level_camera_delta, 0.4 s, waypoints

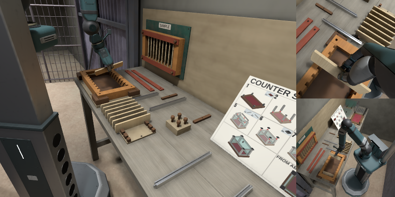R -212 329 943, -7 76 65, 51 59 -63, 2, tips 14 38 124, 21 55 126, 4 55 125. Base. Camera 482, 2 49 87, 100 -3 0

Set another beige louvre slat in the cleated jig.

R446516584504498508498t503512496i500491497m500497498 B500500500
